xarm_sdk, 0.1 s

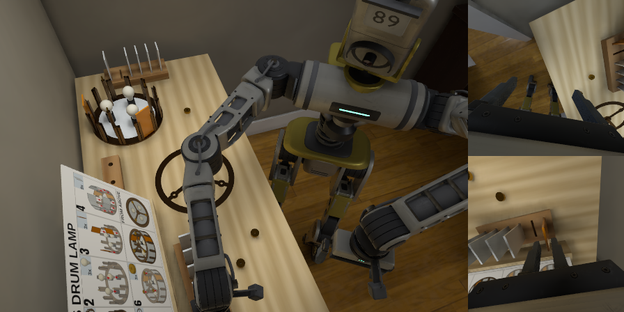R 598 -210 166, 0 0 -100, 80 60 0, 22. L 441 49 247, 0 0 -100, 0 -100 0, 110. Base. Camera 729 -157 969, -57 -13 -81, -27 96 4
right.set_servo_cartesian([598.2, -210.4, 166.1, 180.0, 0.3, 126.6])
right.set_gripper_position(166)
left.set_servo_cartesian([441.2, 49.0, 246.8, 180.0, 0.0, 0.0])
left.set_gripper_position(850)
base.move(0.0, 0.0, 0.0)

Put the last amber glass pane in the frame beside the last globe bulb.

right.set_servo_cartesian([599.2, -210.3, 150.0, 179.7, -0.2, 126.6])
base.move(-0.1, 0.0, 0.0)
